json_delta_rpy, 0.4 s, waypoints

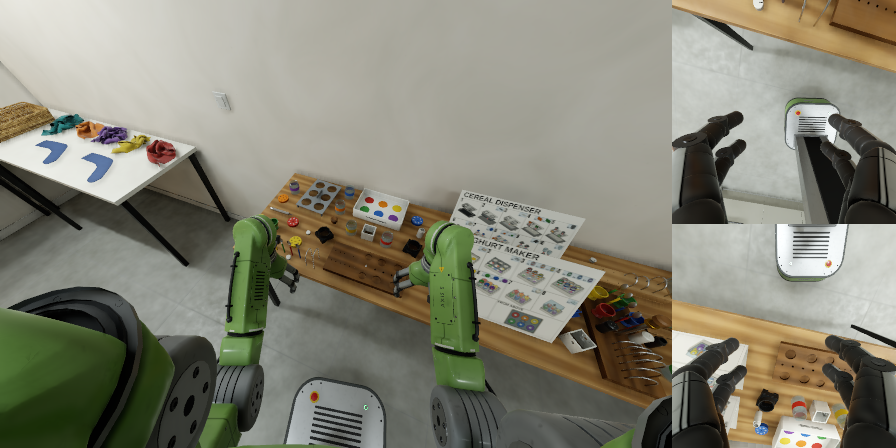R 419 -179 232, -1 1 -100, -3 100 1, 96, tips 18 -58 147, 18 54 147, -18 54 147, -18 -54 147. L 388 247 213, 0 0 -100, 0 -100 0, 95, tips 18 57 147, 18 -54 147, -18 -54 147, -18 54 147. Base. Camera 108 13 875, 63 10 -77, 16 -99 0

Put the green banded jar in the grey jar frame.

{"right": {"position": {"x": 16.0, "y": -98.7, "z": -10.0}, "rotation": {"roll": -0.5, "pitch": -0.4, "yaw": -1.5}, "grip": 0.54, "thumb": {"thumb_x": 0.0, "thumb_y": 11.6, "thumb_z": -0.1}, "index": {"index_x": 0.0, "index_y": -19.0, "index_z": -0.1}, "middle": {"middle_x": 0.0, "middle_y": -19.0, "middle_z": -0.1}, "ring": {"ring_x": 0.0, "ring_y": 19.0, "ring_z": -0.1}}, "left": {"position": {"x": -0.4, "y": -0.3, "z": 0.0}, "grip": 0.54, "thumb": {"thumb_x": 0.0, "thumb_y": -12.4, "thumb_z": 0.0}, "index": {"index_x": 0.0, "index_y": 18.2, "index_z": 0.0}, "middle": {"middle_x": 0.0, "middle_y": 18.2, "middle_z": 0.0}, "ring": {"ring_x": 0.0, "ring_y": -18.2, "ring_z": 0.0}}}
